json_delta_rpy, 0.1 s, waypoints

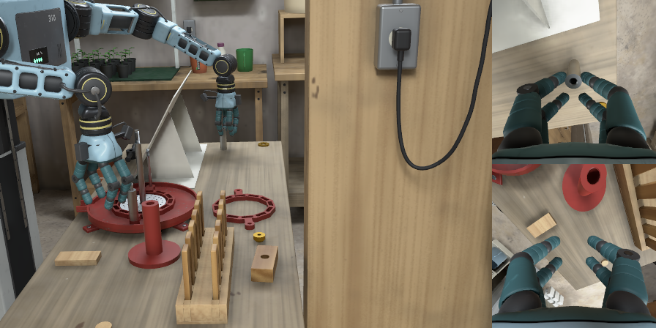R 423 -340 170, 0 0 -100, 95 -31 0, 38, tips 19 -27 131, 19 27 131, -19 27 131, -19 -27 131. L 445 502 69, 0 0 -100, 5 100 0, 18, tips 19 16 132, 19 -18 132, -19 -15 131, -19 15 131. Base. Camera 947 -1289 596, -23 92 -33, 97 23 -3

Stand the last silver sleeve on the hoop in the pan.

{"right": {"position": {"x": 0.0, "y": 0.5, "z": 0.3}, "thumb": {"thumb_x": 0.0, "thumb_y": -0.1, "thumb_z": 0.0}, "index": {"index_x": 0.0, "index_y": 0.5, "index_z": 0.0}, "middle": {"middle_x": 0.0, "middle_y": 0.6, "middle_z": -0.1}, "ring": {"ring_x": 0.0, "ring_y": 0.3, "ring_z": -0.1}}, "left": {"position": {"x": 0.0, "y": 0.0, "z": -0.2}, "rotation": {"roll": 0.4, "pitch": 0.3, "yaw": -0.7}, "thumb": {"thumb_x": 0.0, "thumb_y": 1.1, "thumb_z": -0.7}, "index": {"index_x": 0.0, "index_y": 0.7, "index_z": -0.5}, "middle": {"middle_x": 0.0, "middle_y": 5.0, "middle_z": 0.0}, "ring": {"ring_x": 0.0, "ring_y": -5.0, "ring_z": 0.0}}, "base": {"forward": -0.3, "left": -0.1, "turn_left": -0.1}}
